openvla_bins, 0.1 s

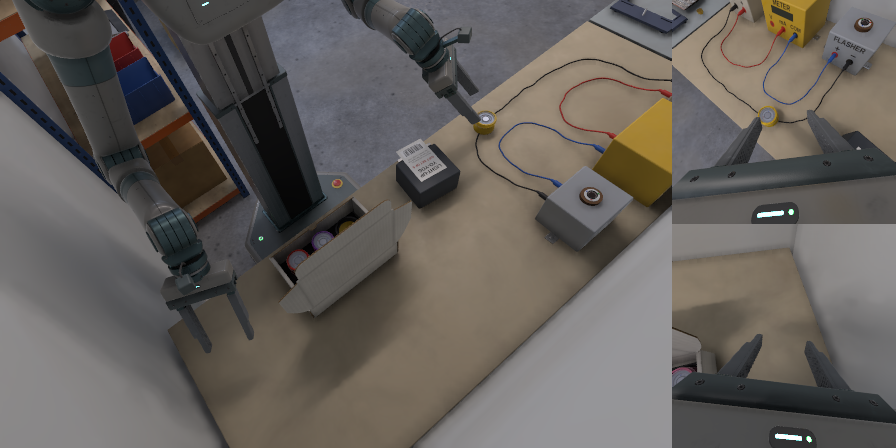R -221 235 822, 26 86 44, -96 30 -1, 80. L 339 -297 989, 69 40 60, -11 88 -46, 85. Base. Camera 908, -14 -48 -87

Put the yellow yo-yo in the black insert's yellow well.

128 128 128 128 128 128 158 138 127 139 128 130 131 169 128 128 128
